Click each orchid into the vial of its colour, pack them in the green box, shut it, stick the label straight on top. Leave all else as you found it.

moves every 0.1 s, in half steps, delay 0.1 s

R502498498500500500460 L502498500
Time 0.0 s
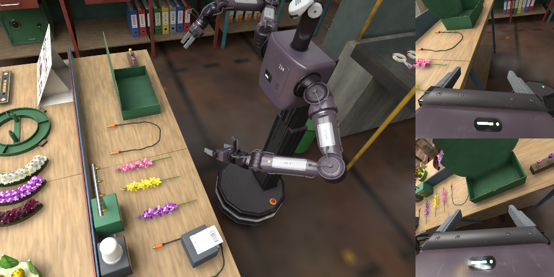C550 R487717601440571463482533593110e603670642 L536773466448551568585524547110e634700392

R500504496502500502460 L502486498
R499512490502498504460 L502466498500500500460
R496522481503496506500 L507448491500494500460
R493532475505494509460 L515438475502486498460
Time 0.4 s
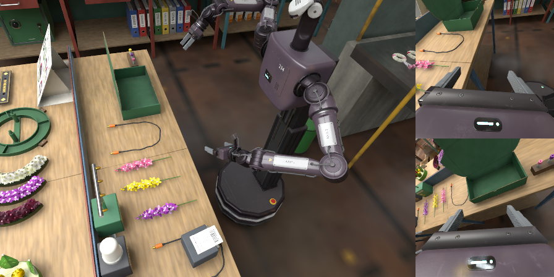C550 R486720599439570463480532593095e603670642 L536768466447551568585523548110e635699392

R489540471507492511460 L520450460504478496500
R488546464507490513467 L525472450505470494460
R488548461507490513500 L528490445505466494460
R488550461507490513500 L526494444505466494473
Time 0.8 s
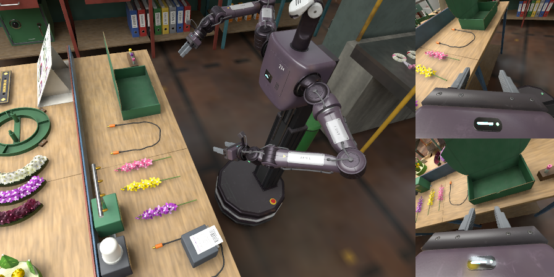C550 R483729592436567462472525593040e599671642 L541759457437552558574519564060e646690391

R492550461506490515500 L526496444505466494500
R496550459506490515500e472512503 L528496445505466494500
R503548456506490515500 L528494447505466494500
R507544454506488515500 L528494447505466494500
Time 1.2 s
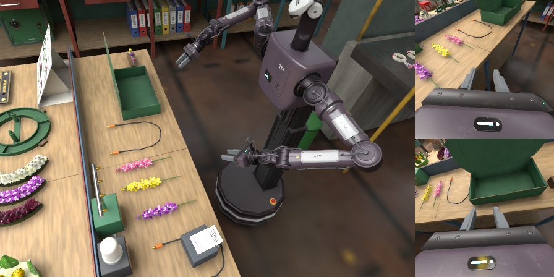C550 R481741583432562460462517591040e593672643 L546759444426553541556514582040e657681393

R513544455504488515500 L528494447505466494500
R517544456504490515500 L528494447505466492500
R523540454505490513500 L528494447503466492500
R529536453503488512500 L528496447503466494500
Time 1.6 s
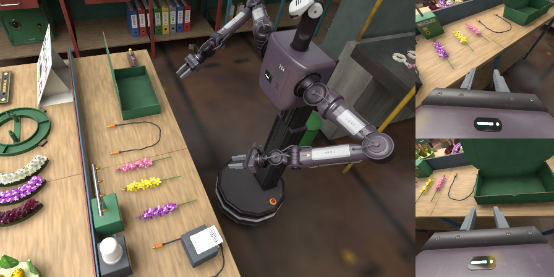C550 R484751573429556457453509588040e586673643 L552757432420556523533508594040e664672397

R537532456502488514500 L528496447505466494500
R542528460500490514500 L530496447505466494500e524478517
R552520465499490512500 L532494447505466494500
R560512470499492512500 L530494447503466494500
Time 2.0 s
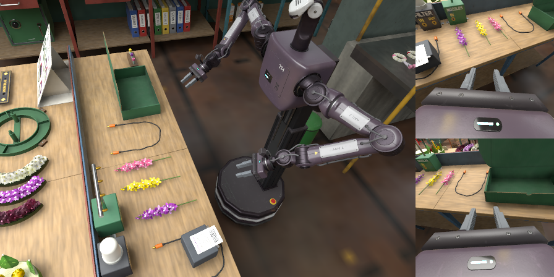C550 R492758563428549451445502584040e578675643 L559757420420560504507504600040e669666400

R563504477499494510500e482494496 L532496445503466494500
R564498483497494508500e480484496 L532496443505466494500
R562494487495494506500e484484496 L532494443505468492500
R557492490495496506500e486490497 L534494445505468492500
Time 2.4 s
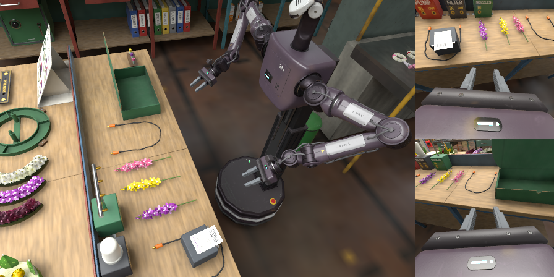C550 R506759559427544447441500581040e575673642 L565756408424563485481501598040e673661404

R545492493498496504500e488490497 L529494455503472494500
R535496496498498502500 L522496466500478496500
R520496498 L514498477500486498500
hold
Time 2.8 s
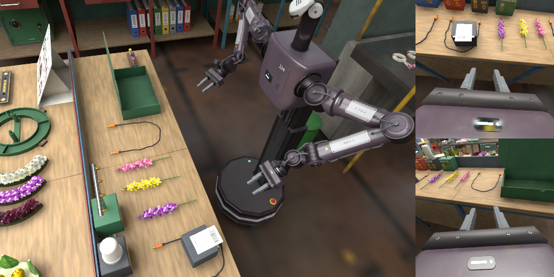C550 R515758557427541445440500580040e573671641 L571755399431567472463500593040e675657407

hold
hold
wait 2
R504498502 L504498502
hold
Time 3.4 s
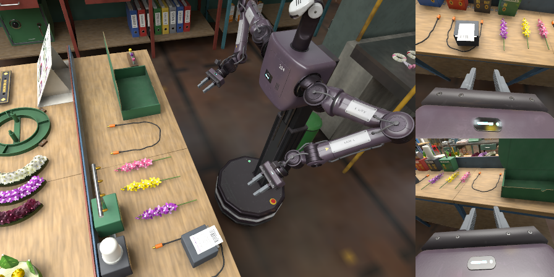C550 R515758557427541445440500580040e573671641 L571755398431567472462500592040e676657407

hold
hold
B501498500
B503492500
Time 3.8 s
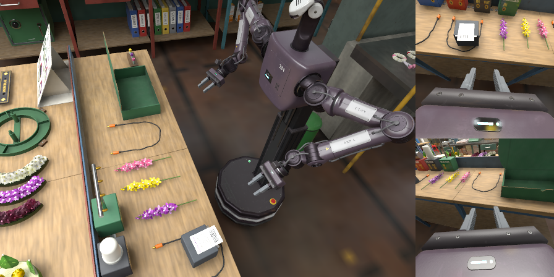C550 R516758557427541445440500580040e573671641 L571755398431567472462500593040e676657407

R502500502 B506484500
B509476499
B511469499
B514462499
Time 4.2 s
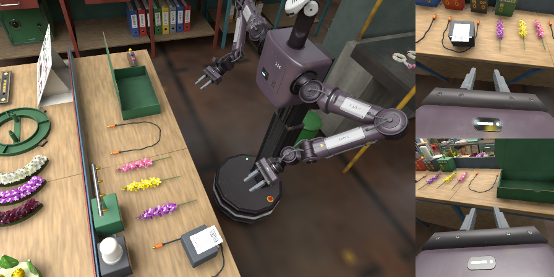C550 R510757563427541445440500580040e568671646 L566755404431567472462500593040e671657412

B516456499
B518451498
B520447498
L502498502 B521443498
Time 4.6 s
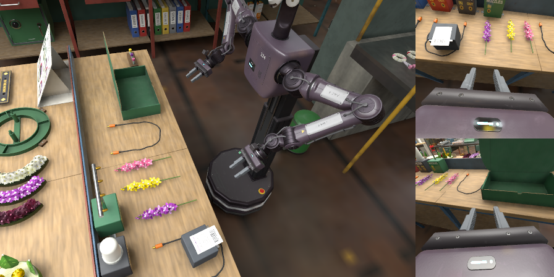C550 R496758580427541445440500580040e555671662 L551755421431567472463500593040e657657427

B522440498
B523438498
B523437498
B523437498
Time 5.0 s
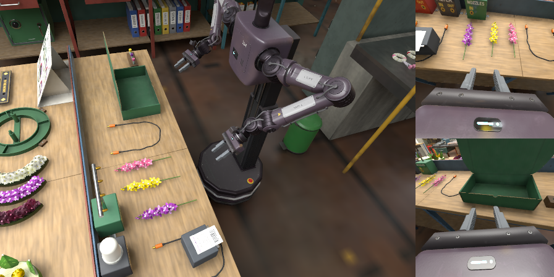C550 R477758602427541446441500580040e537671683 L530755443431567473463500593040e637657448

B523438498
B522440499
B521443499
B520447498
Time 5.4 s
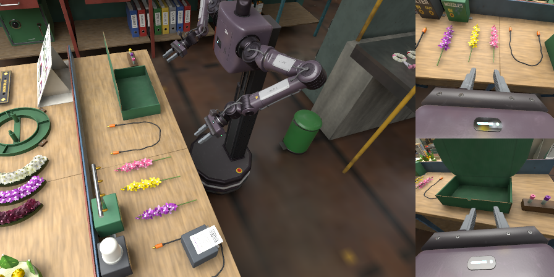C550 R457758625426541446441500581040e518671706 L510754465431567473464500593040e617657470

B518452498
B516458499
B513464499
B511470499
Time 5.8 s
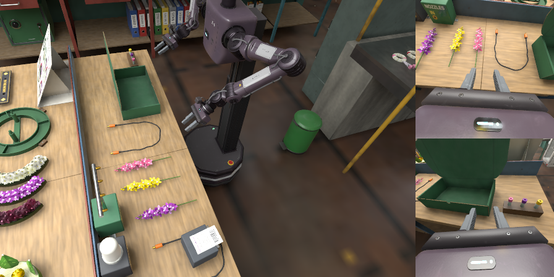C550 R443758643426541446441500581040e503671723 L495754483431567473464500593040e601657487

B508477499
B506485500
B503492500
hold
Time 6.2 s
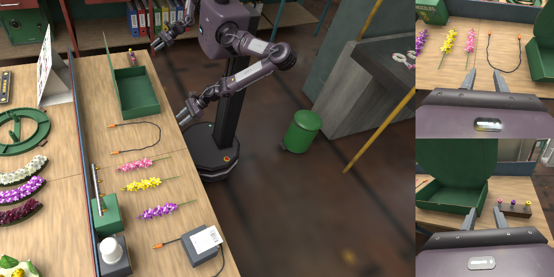C550 R436758650426541446441501581040e496671732 L488754490431567473464501593040e593657496

hold
hold
hold
hold
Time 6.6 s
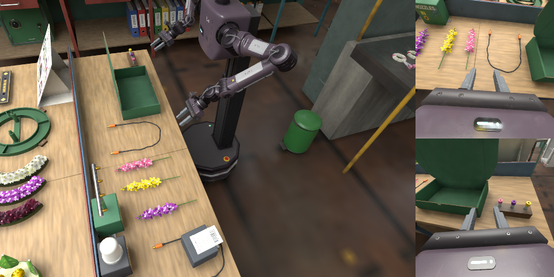C550 R437757649426541447442500581040e496671733 L489755489431567473464500593040e593657496

hold
hold
hold
R502500500 L504500496
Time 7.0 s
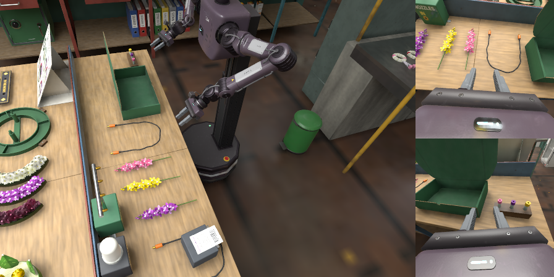C550 R436758650426541447442500581040e495671733 L488755490431567473464500593040e593657496

R496504502502500502500 L508506479
R488510503504502504500 L511512457500500498500
R477518506505504509500 L517518433
R471526507507502511500 L521524414502500498500
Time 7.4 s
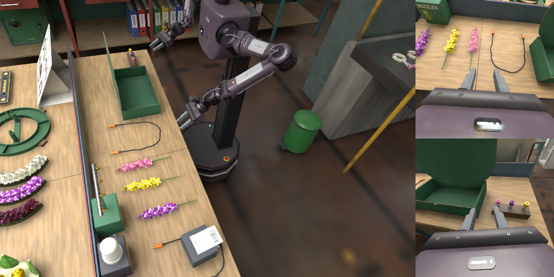C550 R434759650425540448442497582040e494673732 L490756483431567473464500593040e593657496

R465532508509504511500 L524528404502500496500
R461534510509506513500 L525528402
R462538512508506515500 L527528402500500498500
R466540514506506515500 L526528404500500496500e490524485
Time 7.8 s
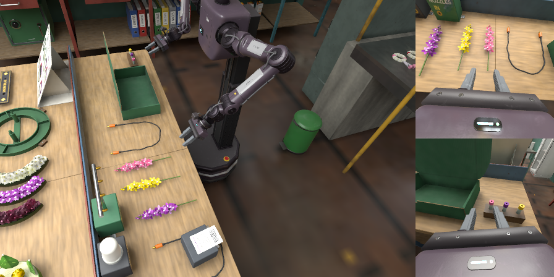C550 R426767652419536453446487583040e484682730 L495763461432569474464500593040e591658495

R474544519500510514500e461560474 L527526402500498496500e490530485
R481544526495512513500e471566473 L525526402500498498500
R483536526489512511500e482556478 L524526404500500496500
R477524524485512506500e492542483 L524526404500500496500
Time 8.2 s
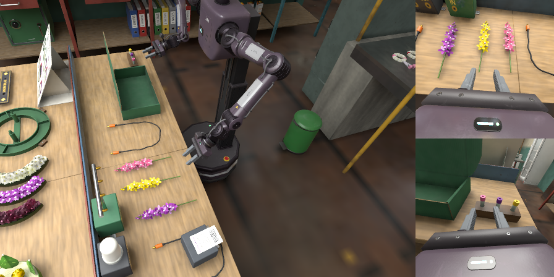C550 R420777656413526458453483587040e476695724 L501770439434571475464500593040e588664491

R475520525484512502500e497530488 L525526402
R475516523482510500500 L527528402500498498500
R478512520484508500500 L527526402500498496500
R480510518488506501500 L524524408500500496500
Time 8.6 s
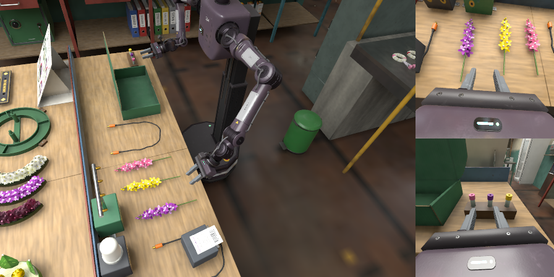C550 R414781661409520463461494592040e474702721 L506776417436573476464499593040e581673486

R486508515490506501500 L520518426
R491506511492504499500 L516512447498498498500
R495502508496502500500 L511504473
hold
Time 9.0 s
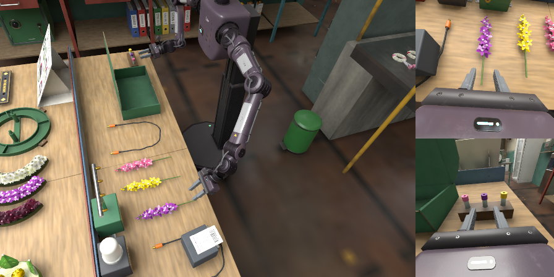C550 R411783663408517464464500593040e474705719 L510780402437574476464500593040e572683482

hold
hold
L500498500500500500500
hold
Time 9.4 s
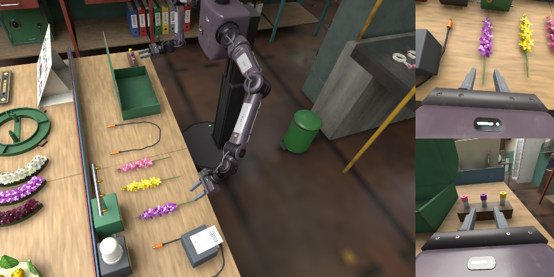C550 R411783664408517465464500593040e474705719 L510780402438574476464500593040e571684482

R492502499 L492506499
R479504494 L480520496
R463508486 L465538488
R450510481 L454554483
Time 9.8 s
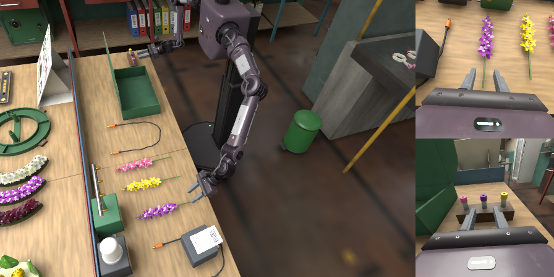C550 R408783662408517465464500593040e473706719 L507784401437574476464500593040e569687482

R450508483 L454554483
R461506486 L465540488500500500500
R479504494 L483520494
L496504500
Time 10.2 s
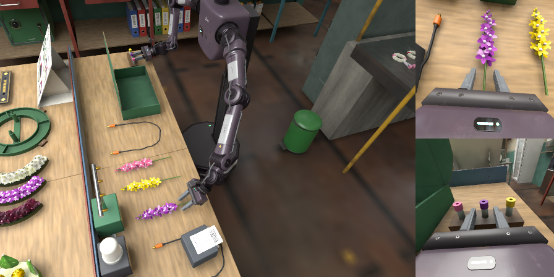C550 R397785658408517465464500593040e470708716 L497795397437574477464499593040e554703483

R502500504
hold
R500500502500500500460 L500498502500500498460
hold
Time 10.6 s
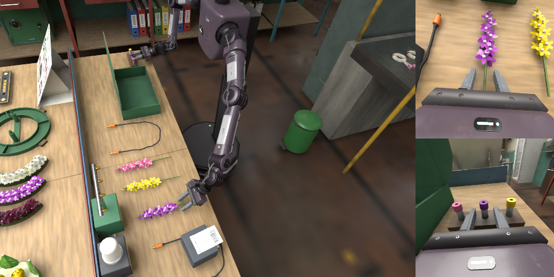C550 R397785658408517465464500593040e470708715 L498795397438574476464500593040e551705484

hold
L504496504
hold
R502500504
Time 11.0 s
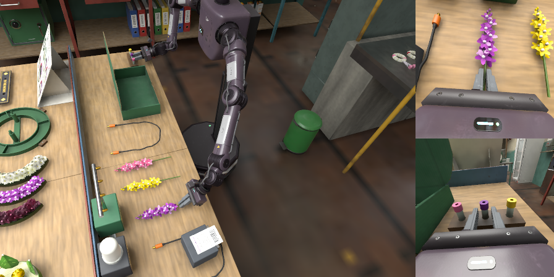C550 R397785658408517464464500593022e470708715 L497795397438575476464500593004e551704484

hold
hold
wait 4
L500496504
hold
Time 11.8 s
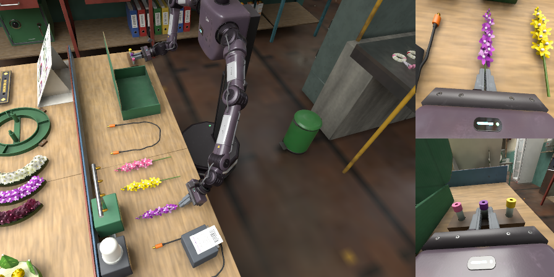C550 R397785658408517465464500593014e470708715 L497795397438575476464500593002e551704484

hold
hold
R502488502 L502472504
R502476502 L499448510500500502500
R502460502 L492438537503504506500
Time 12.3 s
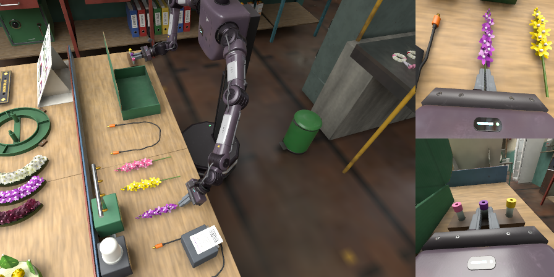C550 R397785658408517465464500593014e470708716 L497793397438575476464500593002e553701483

R502450502 L480440572507508513500
R505446492498494498500 L472448594508510517500
R508448481496488496500 L467460605510512519500
R511466469497484494500 L464468609512514519500
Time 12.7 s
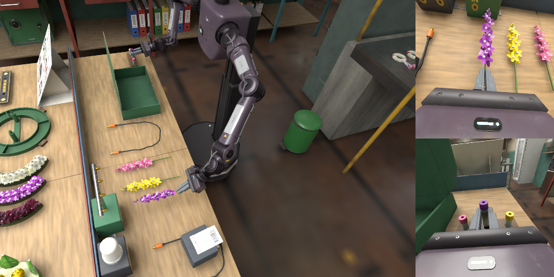C550 R398775657409518463463500593014e472700721 L493781410431570482468494595002e568686482

R516486462497480494500 L464468609512514519500
R519494458495478493500 L464468609512514519500
R520498460495478491500 L466466607512514519500
R520498460495478491500 L466466607514514520500
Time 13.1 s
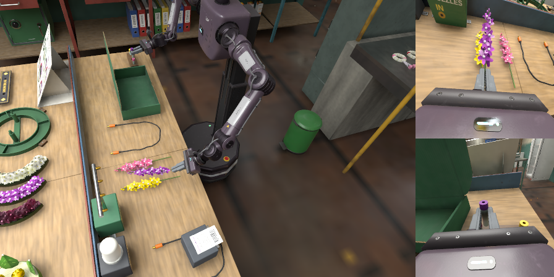C550 R401770649416521450450505587014e474694723 L485774434421561495479482596002e576679483

R526496448493476491500 L466466607514514522500
R533494433489474489500 L471470603512514521500
R543494422487472487500 L473472598512514519500
R552494413488470485500 L474472594514514520500
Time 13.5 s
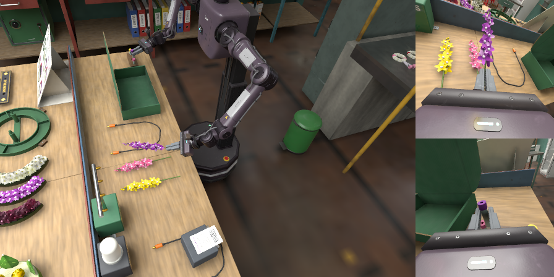C550 R402769646423525441440507580019e475691725 L476766459413548508493471595002e578675485

R563490400484468482500 L474470596514514522500
R541486438491476489500 L476470596514514522500
R539488454491476489500 L468464607514514522500
R538488462491478491500 L465460615512514521500
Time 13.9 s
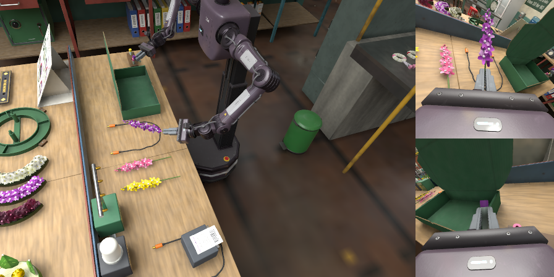C550 R412767628440527425426517566013e474691724 L471760479408532521508461592002e579676484

R542486460493478491500 L466462613512514521500
R547482455495478491500 L470466607512514519500
R552480451497478494500 L473466604512514521500
R554480449497480494500 L473464602512514521500
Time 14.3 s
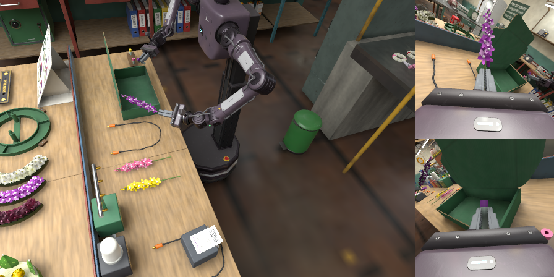C550 R421765619455527415418526552013e475690725 L462752504407515534524456586002e575680483

R554482451497480494500 L473464602512514519500
R553484453497480494500 L473466604512514519500e458546496
R551488455495480491500 L473466604512514521500e452548495
R551490453495478491500 L473464604512512521500e448554500
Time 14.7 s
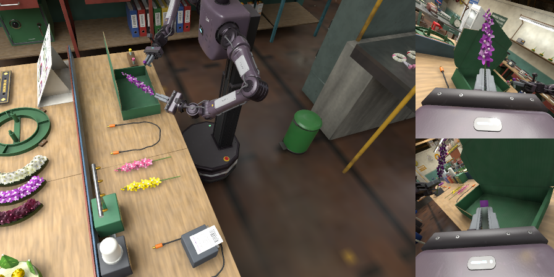C550 R433761608470527409413531538013e474690724 L456744527410497544540453579002e568689482

R549492453497478494500 L475466604512512519500e445554504
R547494455497478494500 L475464604512512519500
R547496455495478491500e472516479 L475464602512514519500
R545500457495478491500e469518474 L475466602510514517500
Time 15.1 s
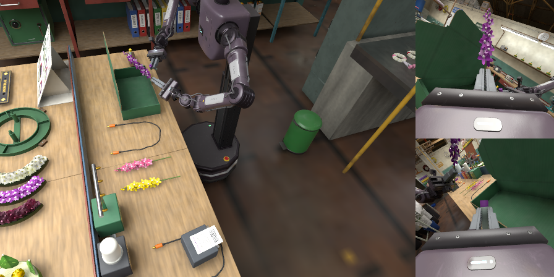C550 R444759597487525404410537522013e470694721 L449736550417479551554454570002e556701483

R543502458497478494500 L473466602510512517500
R538502462497482494500 L475466600510512517500
R534500465497484494500 L478468596510512517500
R527500475498488496500 L483474579508508515500
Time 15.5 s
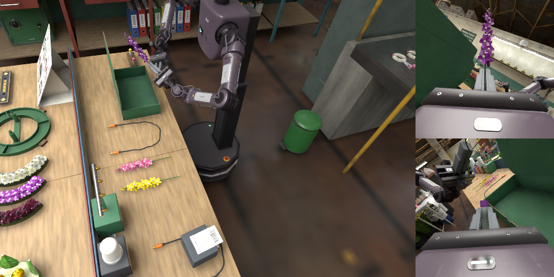C550 R453760588504522403410543506013e464698716 L443729572426464556567456560002e542715488

R520500484498490498500 L490482555505506511500
R513498491 L497490528
hold
L504498498502500500500
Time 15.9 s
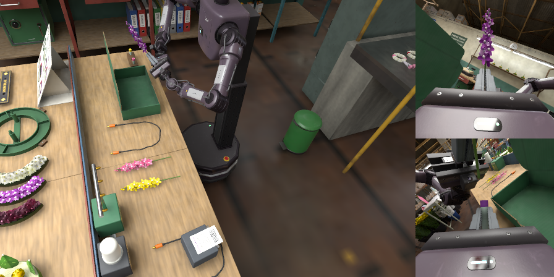C550 R457760584512520403411545499013e462700713 L439725586432456558573460555002e533722495

R502500498
hold
hold
hold
L502500498
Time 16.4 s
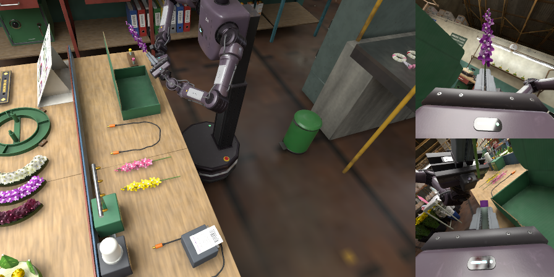C550 R457760584511520403411545499013e462700713 L439725585432455558573459555002e533722495

R502498498 L502500496
hold
hold
hold
L512496483
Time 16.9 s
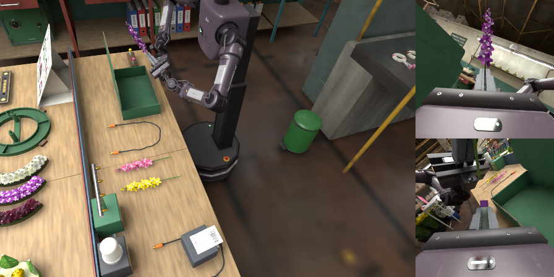C550 R457760584511520403411545499013e462700713 L439725585432455558573459555002e533722495

L520494464e518476480
R504498498502500500500 L527488440
R504502500 L532482423
R503512508504498502500 L533480413
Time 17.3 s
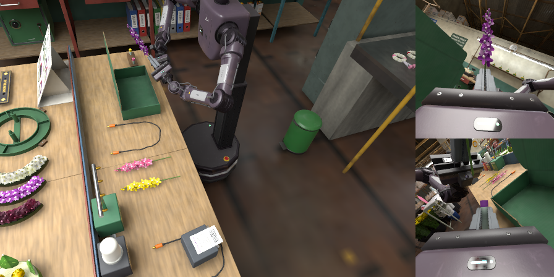C550 R457760584511521403411545499013e462700712 L443723575432455558573459555002e538717491

R500520516508496503500 L534480411
R484518514517490506500 L533480415
R467514510527484509500 L531482421
R461510510531482511500 L523484436
